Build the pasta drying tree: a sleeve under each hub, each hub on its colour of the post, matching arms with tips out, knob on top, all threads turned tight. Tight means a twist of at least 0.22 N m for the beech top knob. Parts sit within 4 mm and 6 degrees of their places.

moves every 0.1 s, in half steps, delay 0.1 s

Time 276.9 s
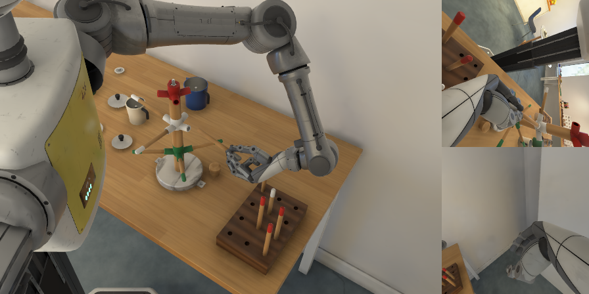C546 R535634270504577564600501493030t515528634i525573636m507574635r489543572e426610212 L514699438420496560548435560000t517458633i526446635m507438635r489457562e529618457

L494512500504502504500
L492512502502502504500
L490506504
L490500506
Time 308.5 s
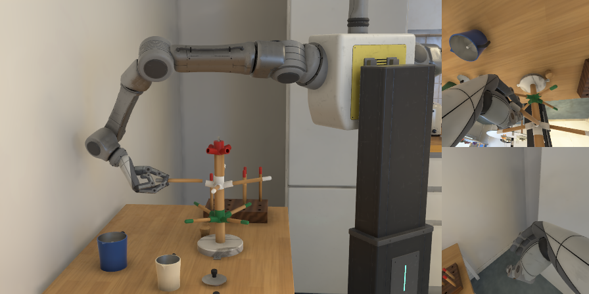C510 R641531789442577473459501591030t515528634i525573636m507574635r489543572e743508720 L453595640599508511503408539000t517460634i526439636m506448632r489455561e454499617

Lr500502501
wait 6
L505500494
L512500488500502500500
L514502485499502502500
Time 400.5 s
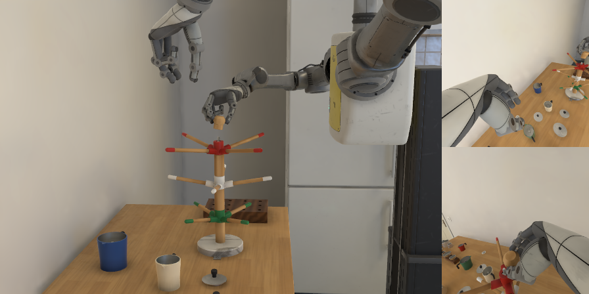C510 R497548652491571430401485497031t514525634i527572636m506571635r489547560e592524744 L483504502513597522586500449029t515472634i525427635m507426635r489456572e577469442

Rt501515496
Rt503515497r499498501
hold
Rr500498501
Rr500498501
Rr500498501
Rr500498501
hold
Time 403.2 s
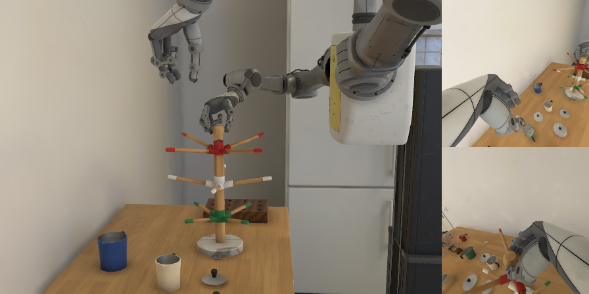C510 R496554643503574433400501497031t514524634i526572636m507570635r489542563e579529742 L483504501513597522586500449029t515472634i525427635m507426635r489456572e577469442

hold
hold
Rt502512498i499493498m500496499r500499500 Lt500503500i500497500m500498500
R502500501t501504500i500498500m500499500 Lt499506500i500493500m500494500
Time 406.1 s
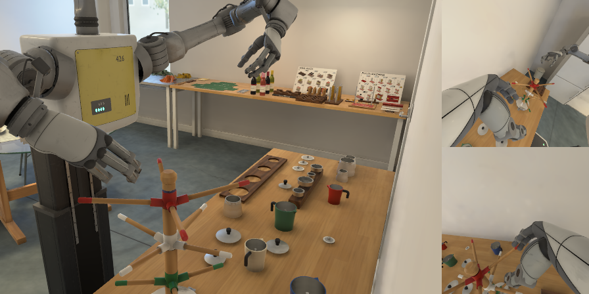C519 R454559392530575558586505450058t513514634i526588636m507588635r489543571e332539377 L516530517428569490466477591057t513486634i525413635m507413635r489456572e506498624

R457488451494506498500 L435514393501502512500e556502418
R472490472494504498500 L435514391501502508500e552498411
R485494489 L437516391502500506500e546494409
L437516393502498504500
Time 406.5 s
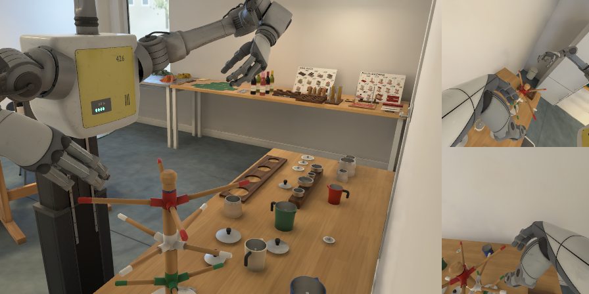C519 R446556380534577555584501446058t513514634i526588636m507588635r489543571e326544381 L503533494422562494471473592057t513486634i525413635m507413635r489456572e518497607

L439518394502496502500
L439520394502496498500
L437524393504494494500e516470383
L437526393505492490500e502456378
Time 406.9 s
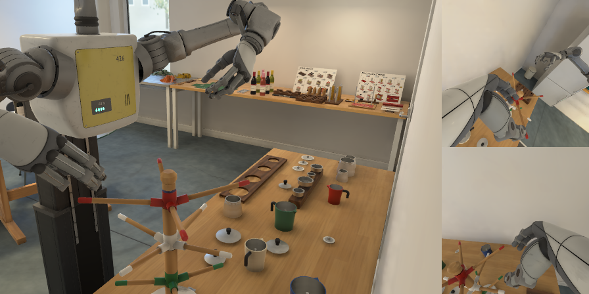C519 R445556379534577554584501446058t513514634i526588636m507588635r489543571e325544382 L491537471421561496471469591057t513486634i525413635m507413635r489456572e526496586

L439532396507488486500e489442375
L443536398509484481500
L448542406512480469500
L454548417513476461500
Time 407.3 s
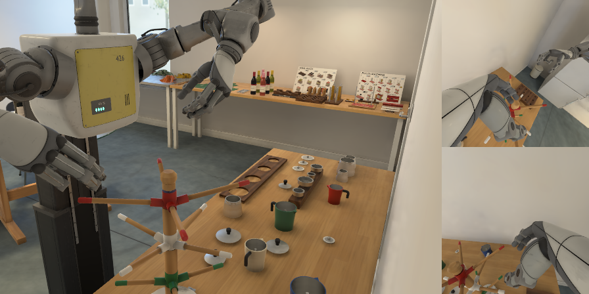C519 R445556379534577554584501446058t513514634i526588636m507588635r489543571e325544382 L479544448426567495463466586057t513486634i525413635m507413635r489456572e524485560

L462546437513472457500
L473544458513470455500
L486540477513470453500
L491538487513472453500
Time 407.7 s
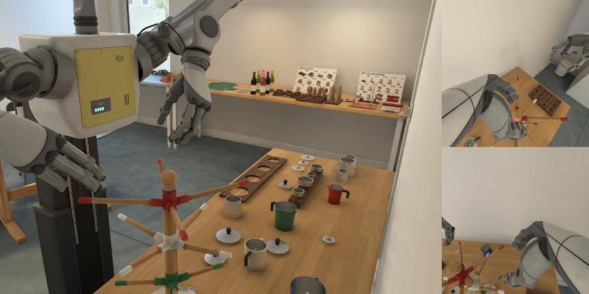C519 R445557379534577554584501446058t513514634i526588636m507588635r489543571e325543382 L472555434449586493439470574058t513486634i525413635m507413635r489456572e509467535

L494534494513472453500
L494532496511472455500
L494528498511476459500e411482420
L496522502508480464500e416488432
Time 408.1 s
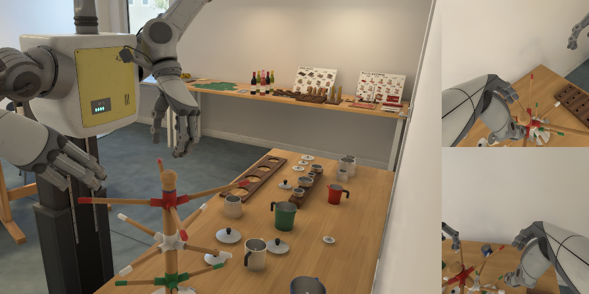C519 R445556379534577554584501446058t513514634i526588636m507588635r489543571e325543382 L472563431479598495419486557058t513486634i525413635m507413635r489456572e493461517

L498514504506484474500
L498510506503490482500
L500504504503494490500
hold
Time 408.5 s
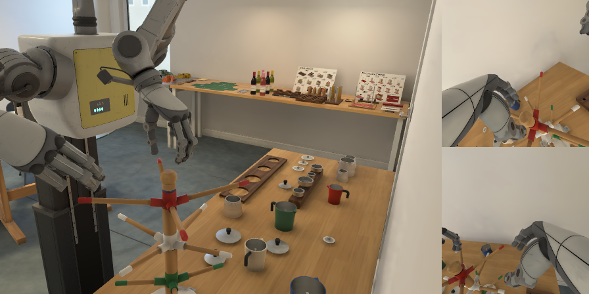C519 R445556379534577554584501446058t513514634i526588636m507588635r489543571e326543382 L472567431499600499412499547058t513486634i525413635m507413635r489456572e480459507

L500498504500500500500
hold
hold
hold
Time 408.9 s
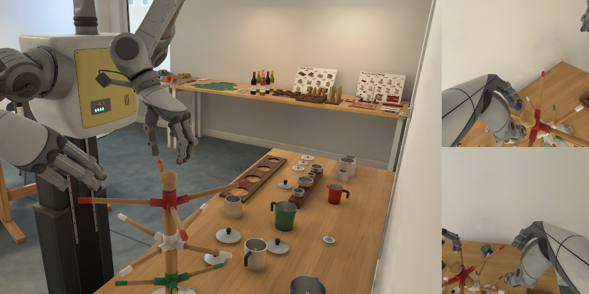C519 R445556379534577554584501446058t513514634i526588636m507588635r489543571e326543382 L472567431500600500411500546058t513486634i525413635m507413635r489456572e479459506

hold
R500498504
R502498506 L502498504
hold
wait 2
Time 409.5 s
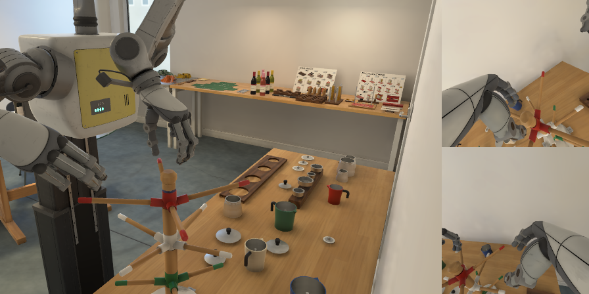C519 R446557380534577554584501446058t513514634i526588636m507588635r489543571e326543382 L472567431500600500411500546058t513486634i525413635m507413635r489456572e479459506

Lt501497500i500502500m500502500
Lt501494500i500505500m500505500
Lt501494500
Li500504500m500505500
Lt500498500i500501500m500501500r500500499
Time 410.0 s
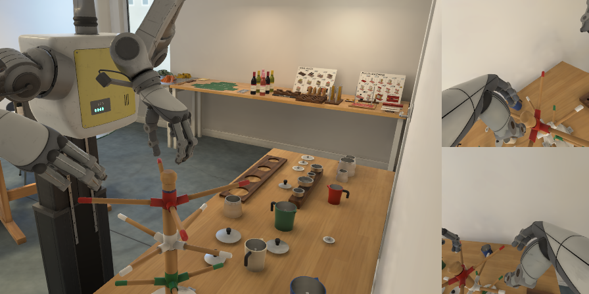C519 R446556380534577554584501446058t513514634i526588636m507588635r489543571e326543382 L472567431500600500411500546049t513481634i525417635m507417635r489456572e479459506

Lt500493499i500503500m500503499r500500498
Lt500499500i500501500m500501500r501500500
Lt500497500i500502500m500503500r501500500
L500502504t499503501i500500501m500500501r500500501
L500524504m500499500
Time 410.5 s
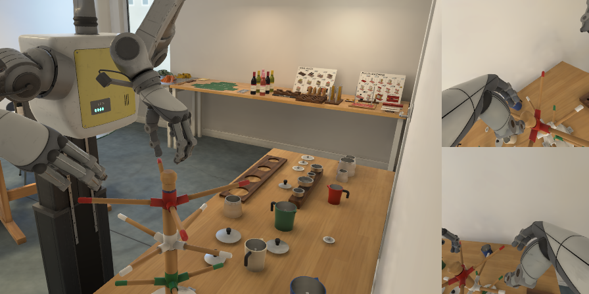C519 R446556380534577554584501446058t513514634i526588636m507588635r489543571e326543382 L472567431500600500411500546041t514477634i525420635m507420635r490456571e479459506

L500548506
L502558506
L502554506500500502500e524544476
L500532504e521534485
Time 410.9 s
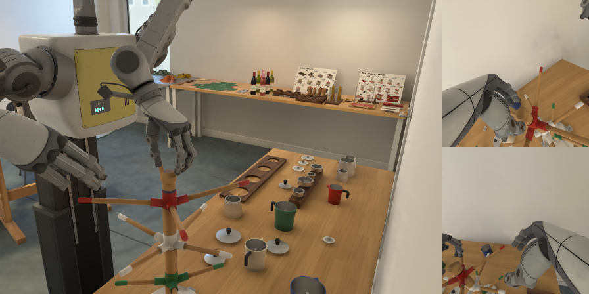C519 R446556380534577554584501446058t513514634i526588636m507588635r489543571e326543382 L472575432500600500411500546044t514479634i525419636m507419635r489456571e481464502

R498496506
hold
hold
L498498504
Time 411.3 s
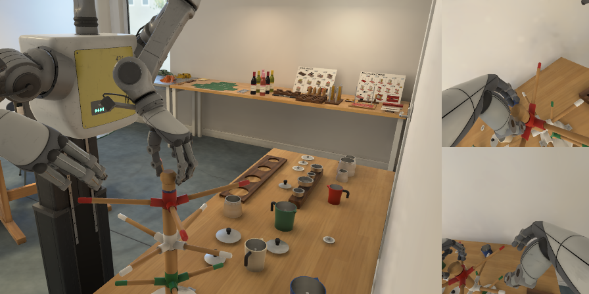C519 R446556380534577554584501446058t513514634i526588636m507588635r489543571e326543382 L473580432499600500411499546044t514479634i525419636m507419635r489456571e484468501

hold
Lt501495499i500505499m500503500
Lt501494499i500507499m500505500
Lt501495500
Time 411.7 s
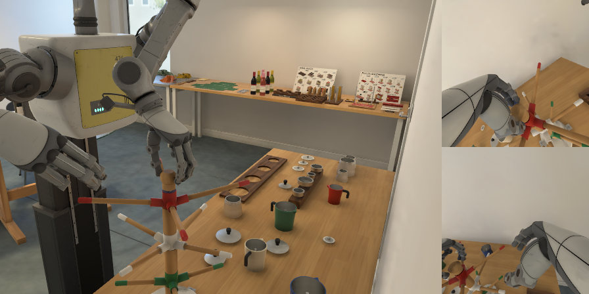C519 R445556380534577554584501446058t513514634i526588636m507588635r489543571e326543382 L473580432499600500411499546042t514478634i525421636m507420635r489456571e484468501

Lt500501500i500504500m500505500
Lt500501500i500503500m500505500
Lt500496499i500501500m500501500
Lt501490498i500502499m500501499r500500498
